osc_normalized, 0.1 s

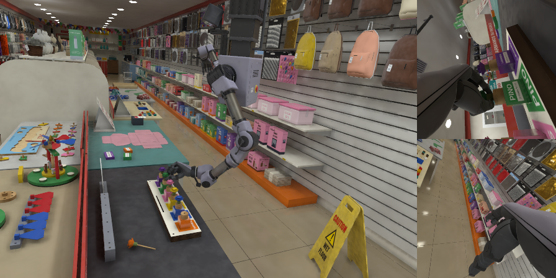R 540 -746 609, -6 -20 -98, 15 -97 19, 96, tips 15 -12 123, 26 105 124, 5 106 125, -16 106 122, -40 102 103. L 244 352 109, 54 80 -27, -83 47 -29, 3, tips 15 -34 125, 21 -59 126, 5 -44 66, -12 -41 59, -27 -39 54. Base. Camera -459 1537 745, 36 -89 -28, -92 -39 8

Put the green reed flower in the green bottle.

[0.000, 0.000, 0.000, 0.000, 0.000, 0.000, -1.00, 0.000, 0.000, 0.000, 0.000, 0.000, 0.000, 0.000, 0.000, 0.000, 0.000, 0.000, 0.000, 0.000, 0.000, 0.000, -0.001, 0.001, 0.002, 0.000, 0.000, 0.000, 0.93, 0.006, 0.007, 0.000, 0.000, -0.013, 0.000, 0.000, 0.000, 0.000, 0.000, 0.000, 0.000, 0.000, 0.000, 0.000, 0.000, 0.000, 0.000]
